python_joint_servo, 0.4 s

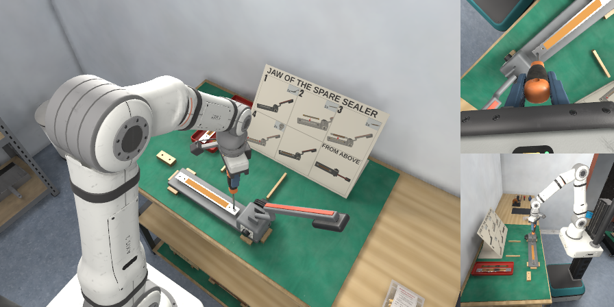R joints -1 12 124 0 46 39, 457 12 225, -3 0 -100, 61 79 -1, 31. Torso joints 532. Base. Camera 31 -288 978, 51 36 -78, 55 -84 -3
arm.servo_j([-0.026, 0.203, 2.166, 0.007, 0.801, 0.680])
arm.gripper.move(0.031)
torso.move(0.532)
base.move(0.000, 0.000, 0.000)

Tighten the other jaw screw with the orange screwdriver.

arm.servo_j([-0.044, 0.202, 2.166, -0.035, 0.803, -0.208])
arm.gripper.move(0.022)
